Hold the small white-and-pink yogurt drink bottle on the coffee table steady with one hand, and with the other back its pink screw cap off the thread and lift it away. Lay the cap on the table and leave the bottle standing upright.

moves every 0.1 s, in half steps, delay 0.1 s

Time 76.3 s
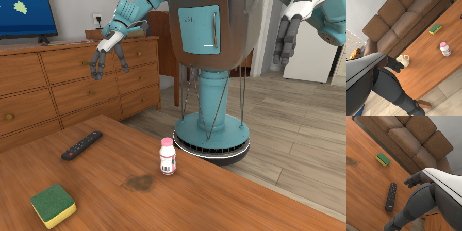C526 R448540419500600500436500423096t515488623i521606624m504606625e432510501 L568521367500600500564500577096t515512623i521394624m504394625e637508419

hold
R500508500e510518500 L500506498
R500524500e524554499 L500522496502500500500e502512498
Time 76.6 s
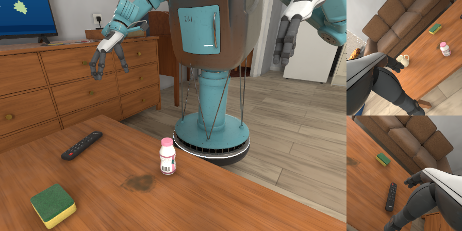C526 R448540419500600500436500423096t515488623i521606624m504606625e432510501 L568521367500600500564500577096t515512623i521394624m504394625e637508419

R500542500502500498500e532584498 L498546494504500498500e502526496
R500554498e536594496 L494566494506500494500e496536494
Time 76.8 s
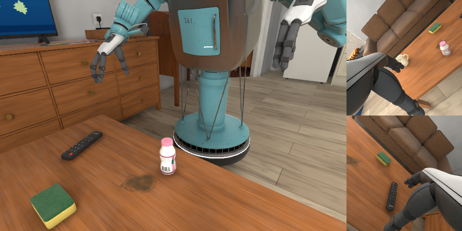C526 R448543419500600500436501423096t515488623i521606624m504606625e434515502 L568524367500600501564499577096t515512623i521394624m504394625e637509419

R500554500e536588498 L494574494506500494500e494540494
R500546500e532580496 L496568496506500494500e494538496
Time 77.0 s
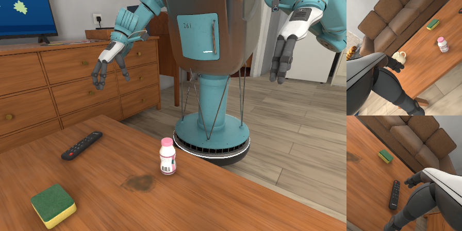C526 R448549419501600501436502423096t515488623i521606624m504606625e438525501 L567532366503600504564496577096t515512623i521394624m504394625e637513418

R500540500e528574493 L496558496504500496500e494538494
R500532500e531572489 L496550496504500496500e494536492
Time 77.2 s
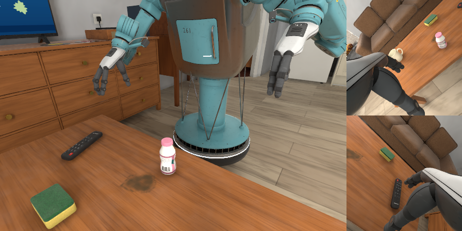C526 R448554419501600501436501423096t515488623i521606624m504606625e441534501 L567539366504600506564493577096t515512623i521394624m504394625e636517418

R500520500498500502500e533568484 L498534498e494532490
R500504500e529542487
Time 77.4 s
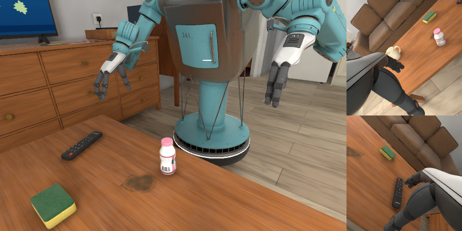C526 R448557419501600501436501423096t515488623i521606624m504606625e444541500 L567544366506600507563491577096t515512623i521394624m504394625e636521417

Re516516493
hold
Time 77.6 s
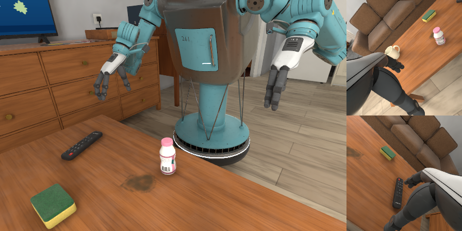C526 R448557419500600500436500423096t515488623i521606624m504606625e447547498 L567544365506600507563491577096t515512623i521394624m504394625e635523416

hold
hold
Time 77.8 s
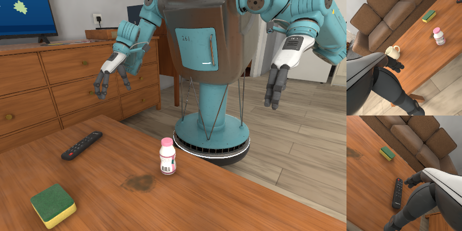C526 R448557419500600500436500423096t515488623i521606624m504606625e448547498 L567544365506600507564491577096t515512623i521394624m504394625e635523416

hold
Li501500500
Lm501500500
Li502500500m502500500
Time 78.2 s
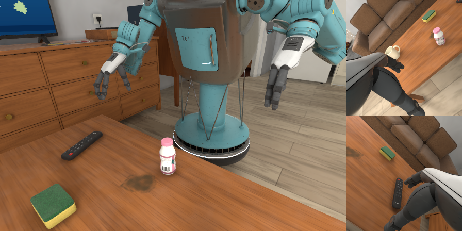C526 R448557419500600500436500423096t515488623i521606624m504606625e448547498 L567544365506600507563491577096t515512623i522395624m504394625e635523416

hold
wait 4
R506504494496502496500t500504501i500496501m500496500 L488502499500508500500t500496501i501507501m500504500
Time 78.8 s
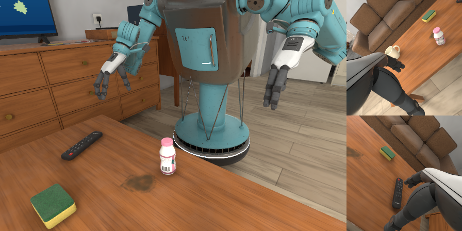C526 R448557419500600500436500423096t515488623i521606624m504606625e448547498 L567545365506600507563491577096t515512623i523394624m506394625e635523416

R513508487492502492500t500510501i500490501m500490500 L474506499500518500500t500491501i501513501m500510500
R519514477487502485500t500511501i500488501m500488500 L458508498500528502500t500489501i500514501m500512500
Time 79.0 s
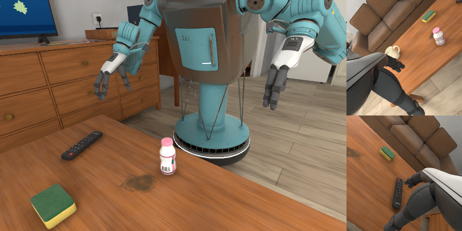C526 R448557418501600499436500423096t515489623i521605625m504606625e449547498 L566545366506600507565491575096t515511623i523396625m506394625e635523415

R523518471481504481500t500512500i500488500m500488500 L446508497500534502500t500487500i500512500m500512500
R528520469479506481500t500503500i500501500m500499500 L440510497500536502500t500488500i500511500m500512500
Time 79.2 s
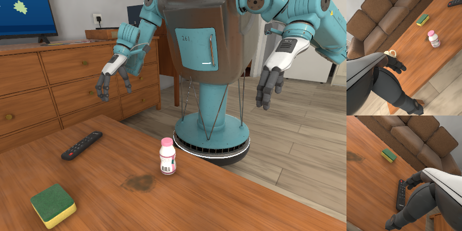C526 R450559416506600495435500424085t515497624i521596626m504598625e451548499 L562546365506600506572491569084t515504624i524407626m506402625e635522412

R528520469479504481500t500512501i500493501m500496500 L438510495500538502500t500488500i500510500m500512500
R528520469479504479500t500503500i500498500 L438510497500538504500t500494500i500504500m500510500
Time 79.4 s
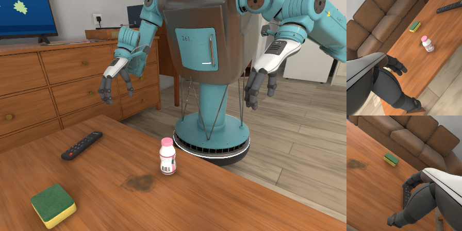C526 R453561412513598487434499425075t515502624i521592626m504593625e454550500 L555547365507600506580491559070t515496624i524413626m506409625e634519406

R528520469479504479500t500504500i500497500m500495500 L438510497500538504500t500495500i500503500m500505500
R528520469479504481500i500499499m500496500e513506517 L440512497500538504500t499500500i500501500m501500500e471480447
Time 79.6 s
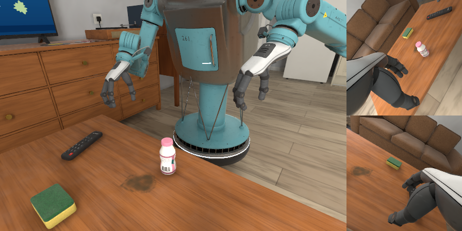C526 R457563409520596480433498426069t515507625i521589626m504592625e457551501 L549548365507600505588492547058t515491624i524418626m506417625e632515399

R528520469479504481500t500506500i500497500e501502518 L440512495500538504500t500491499i500506499m500503499e462494450
R528522469479504479500t501522498i500487499m500493499e507504516 L438512497500538504500t500499500i500501500m500502500e452510456
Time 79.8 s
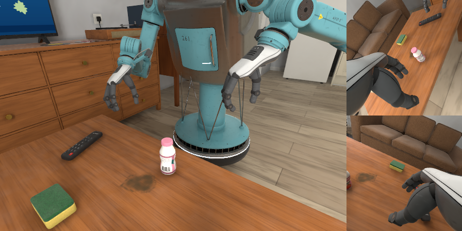C526 R460565405526592472431497427068t515506625i521589626m504589625e459552503 L543549364507600504594492534056t515489624i524419626m506418625e629513393

R528522469479504479500t500501500i500499500m500499500e521508513 L438512497500538504500t501494500i500503500m500504500e444526463
R528520469479506479500t500494500e518506511 L440512497500538504500t500501500i500498500m500500501
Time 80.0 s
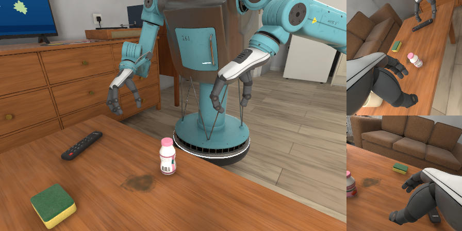C526 R463567402532588465430497428058t515513625i521585626m504587625e460553504 L536550364506600503598493521049t515485624i524422625m506420625e624513388

R528520469479506479500t499487500e506504508 L440512497500538504500m500499500
R528520467479504479500e500502506 L438512497500538504500i500498500
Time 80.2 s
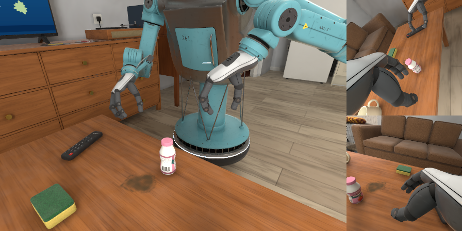C526 R466569398538582458429497430057t515513625i521585626m504586625e462553505 L530551364506600502600494507048t515485624i524422625m506421625e617517385

R528522467479504481500e502502502 L440512497500538504500
R528520467479504481500e516504501 L442514497500538504500
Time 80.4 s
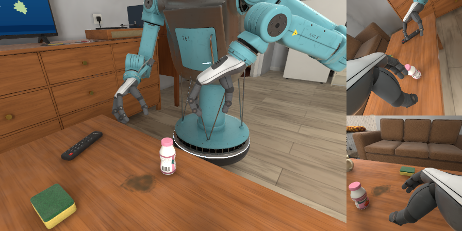C526 R469571394543576451427498431065t515507624i521587626m504587625e462554506 L523553363505600502600495493051t515486624i524420625m506420625e610521382

R530520469479504479500e528506497 L442516497500538502500
R530522469479504479500 L440518497500538502500
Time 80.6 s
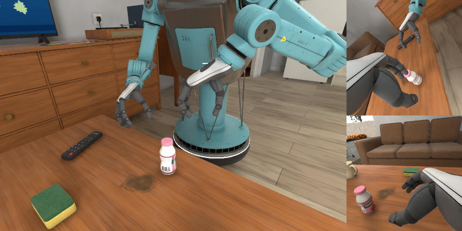C526 R472573390547569445426497433066t515506624i521587626m504587625e463554505 L517554363504600501598497479052t515486624i524420625m506419625e602524380

R528522467479504479500 L440518497500538502500
R528522465479506479500 L442520497500538504500
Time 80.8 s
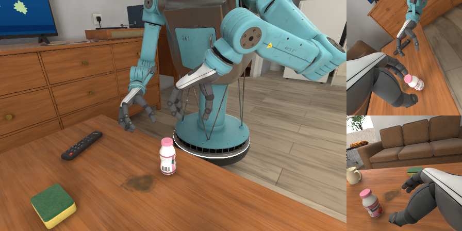C526 R476574387552561440425498434066t515506624i521587626m504587625e466555505 L511556363503600501594497465052t515486624i524420625m506419625e594525378

R528522467479506481500 L446522495498536504500
R527520471481504483500 L452524498498534502500
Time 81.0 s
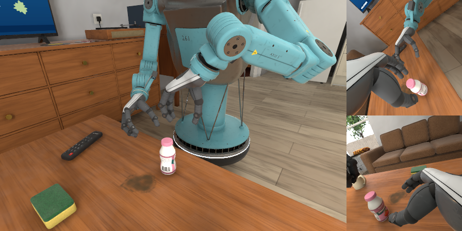C526 R479576383555552434424499435066t515506624i521587626m504587625e470555503 L505558362502600501588498453052t515486624i524420625m506419625e586526376

R521516475485504483500 L460524498500530502500
R517512481489502487500 L474522499500522502500
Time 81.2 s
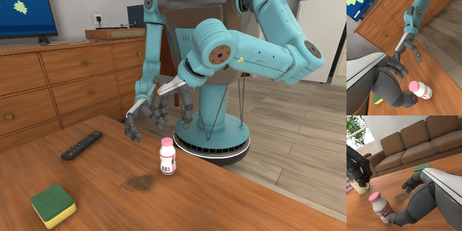C526 R482578380557543430423499437066t515506624i521587626m504587625e474555501 L499561362502600500581499442052t515486624i524420625m506419625e578526376

R513508487492502492500 L486518499500514502500
R506504492 L494510500
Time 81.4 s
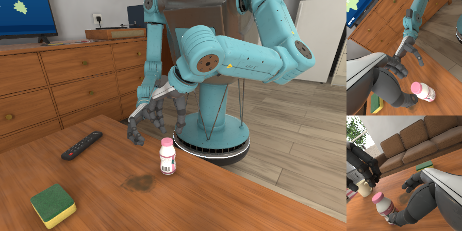C526 R484579377558537428422500437066t515506624i521587626m504587625e476555499 L496563362501600500576499435052t515486624i524420625m506419625e574526376

L500504500498502500500
hold
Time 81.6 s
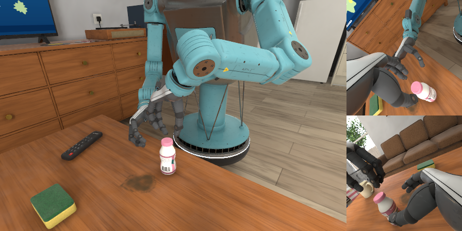C526 R484580376559535427422501438066t515506624i521587626m504587625e477555498 L496565362500600500574500432052t515486624i524420625m506419625e572526376

L500502500500500500500
R500500500498500500500
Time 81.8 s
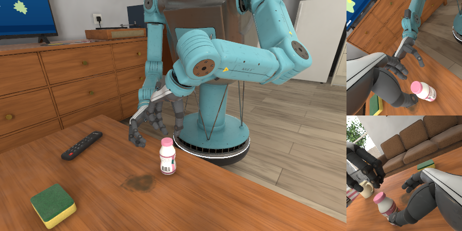C526 R484580376559535427422501438066t515506624i521587626m504587625e477555498 L496565362501600499573499432052t515486624i524420625m506419625e572526376

L500500500
R500500500500500500500
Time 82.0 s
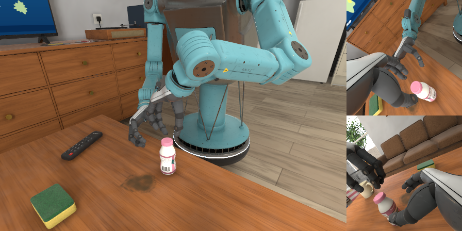C526 R484580376559534427422500438066t515506624i521587626m504587625e477555498 L496565362500600500573499432052t515486624i524420625m506419625e572526376

hold
hold
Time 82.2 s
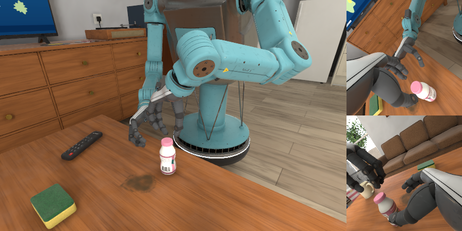C526 R484580376559534427422500438066t515506624i521587626m504587625e477555498 L496565362500600500574499432052t515486624i524420625m506419625e572526376

R506504490t500502500i500498500m500498500 L500508500t500497500i500503500m500503500
R517510479t500506500 L500516500t500495500i500505500m500505500
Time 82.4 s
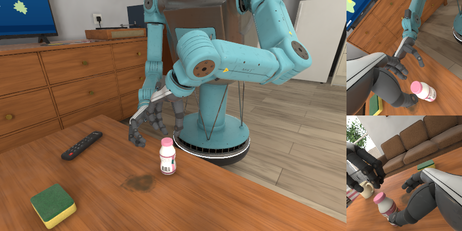C526 R484580376559534427422500438066t515506624i521587626m504587625e477555498 L496565362500600500574499432052t515486624i524420625m506419625e572526376

R528516467t500502500e516492463 L498526502
R532520459e518488455 L498532502t500490499i500504499m500504499
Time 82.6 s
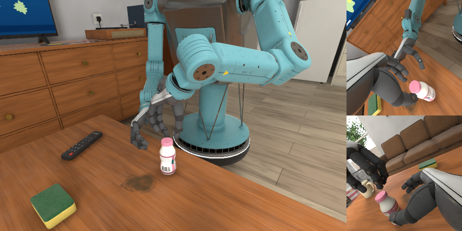C526 R487581373559534427422500438061t515509624i521585626m504586625e478555496 L496567362501600500574499432045t515483624i524423625m506423625e572527376

R532518459e522486451 L498534502t500499500i500501500m500501500
R530516465t500503500i500498500m500497500 L500530502t500493499i500504499m500504499
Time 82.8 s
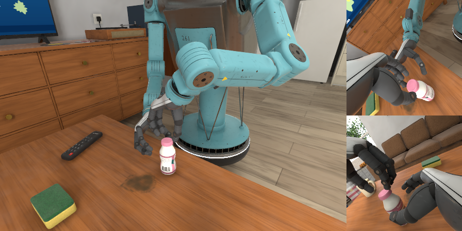C526 R490583369559534427422500438061t515509624i521585626m504586625e480553491 L495571362501600500574499432039t515479624i524425625m506425625e572528377

R521512473t500505500m500499500 L500522502t500504501i500499501m500500501
R515510481t501517498i500490499m500495499 L500514500
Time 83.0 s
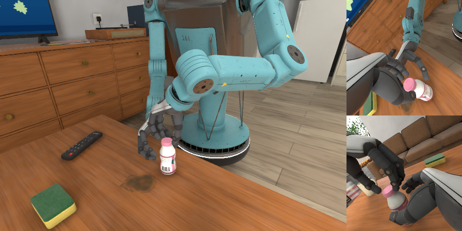C526 R493585365559534427422500438059t515510624i521584626m504584625e483552486 L495574363501600500574499432036t515478624i524426625m506426625e572529378

R506504490t500501500i500499500m500499500 L500508500
Rt501512499i500491499m500494499 L500502500t500502500
